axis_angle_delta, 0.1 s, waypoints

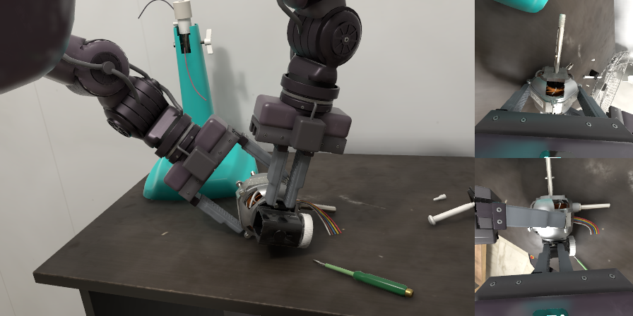R 559 -29 829, -16 28 -95, 46 -83 -32, 14. L 598 20 802, 15 -71 -69, 34 -62 71, 89. Camera -6 -212 1127, 86 36 -37, 34 -93 -11

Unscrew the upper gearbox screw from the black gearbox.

right position: 0.0 0.2 -0.9; rotation: 0.55 -0.80 -0.25 0.3
left position: -0.3 0.0 -1.0; rotation: -0.06 0.92 0.38 0.7; gripper: 7.9
